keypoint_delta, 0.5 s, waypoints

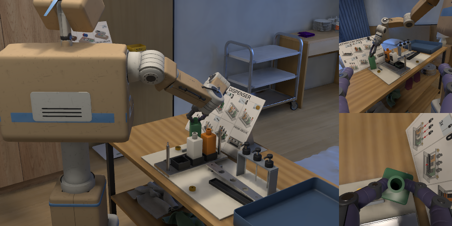R 124 818 1943, -20 82 54, 94 0 34, 17, tips 0 -17 145, 0 17 146. L -489 623 1802, 99 7 -15, -16 7 -99, 126, tips 0 75 146, 0 -74 147. Base. Camera 1784, 0 37 93, 100 0 0

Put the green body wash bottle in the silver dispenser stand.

R467422508487501485455501484t500517492i500475489 L500500500500500500500500500 B500500500
